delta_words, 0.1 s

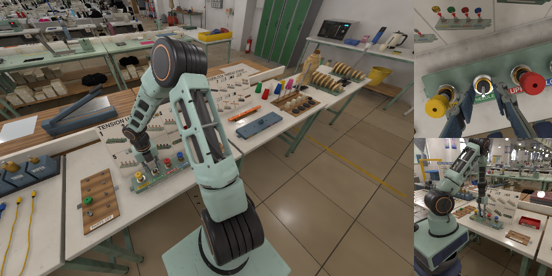R -275 655 416, -1 100 1, 83 0 56, 34. Base. Camera 725, 0 71 70, 100 0 0

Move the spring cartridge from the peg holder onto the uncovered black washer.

R up 14 tipaway 0 B500500500
